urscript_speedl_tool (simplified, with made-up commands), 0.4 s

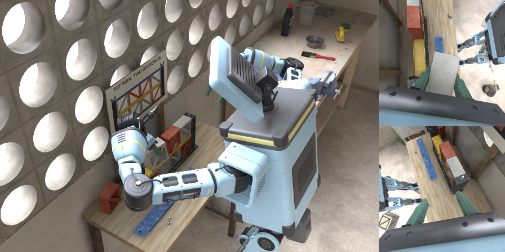R 130 1138 1665, -39 82 -42, -74 0 67, 68. L -132 1138 1283, 39 88 28, 66 -5 -75, 50. Base. Camera 1453, 1 62 78, 100 -1 0

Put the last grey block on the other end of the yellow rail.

right: speedl(in_tool([0.000, 0.000, 0.000, 0.00, 0.00, 0.00]), a=5)
right: rq_move(98)
left: speedl(in_tool([0.029, -0.157, 0.115, 0.26, -0.21, -0.36]), a=5)
left: rq_move(163)
set_base([0.000, 0.000, 0.000])
